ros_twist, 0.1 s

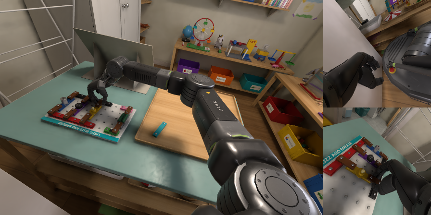R 672 -242 798, 1 0 -100, 84 54 1, 18, tips 14 29 124, 24 62 125, 6 62 125, -10 43 56, -22 42 51. L 23 255 439, 5 -17 -99, -84 53 -13, 31, tips 15 -23 124, 21 -70 126, 4 -70 125, -12 -71 122, -28 -73 109. Base. Head -45 34. Camera 154 -63 1244, 46 -59 -66, -69 -71 14

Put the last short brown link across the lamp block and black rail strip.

right_twist: {linear: {x: 0.000, y: 0.000, z: 0.000}, angular: {x: 0.00, y: 0.00, z: 0.00}}
right_gripper: {position: 0.021}
right_thumb: {thumb_x: 0.000, thumb_y: 0.000, thumb_z: 0.000}
right_index: {index_x: 0.000, index_y: 0.000, index_z: 0.000}
right_middle: {middle_x: 0.000, middle_y: 0.010, middle_z: 0.004}
right_ring: {ring_x: 0.000, ring_y: 0.000, ring_z: 0.000}
right_little: {little_x: 0.000, little_y: 0.000, little_z: 0.000}
left_twist: {linear: {x: 0.000, y: 0.000, z: 0.000}, angular: {x: 0.00, y: 0.00, z: 0.00}}
left_gripper: {position: 0.031}
left_thumb: {thumb_x: 0.000, thumb_y: 0.000, thumb_z: 0.000}
left_index: {index_x: 0.000, index_y: 0.000, index_z: 0.000}
left_middle: {middle_x: 0.000, middle_y: 0.000, middle_z: 0.000}
left_ring: {ring_x: 0.000, ring_y: 0.000, ring_z: 0.000}
left_little: {little_x: 0.000, little_y: 0.000, little_z: 0.000}
cmd_vel: {linear: {x: 0.000, y: 0.000}, angular: {z: 0.00}}
head: {pan: 0.00, tilt: 0.00}
